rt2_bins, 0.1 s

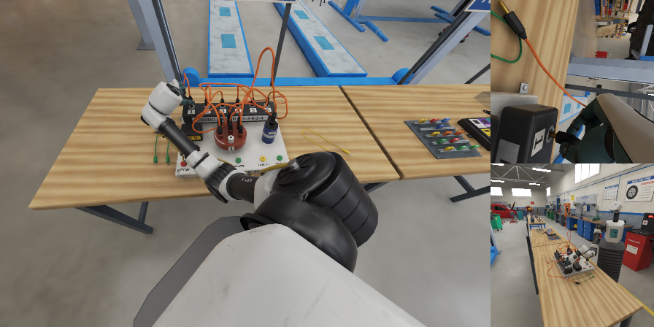R 604 -404 121, -1 -77 -64, 100 -2 0, 4, tips 16 33 124, 16 59 126, 7 45 63, -10 43 56, -22 42 51. Base. Head -52 55. Camera 71 -60 580, 29 -45 -85, -79 -61 6

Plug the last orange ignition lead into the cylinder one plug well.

0 127 130 127 128 128 128 255 128 130 127 128 126 127 128 128 128 128 128 128 128 128 128 128 128 128 128 128
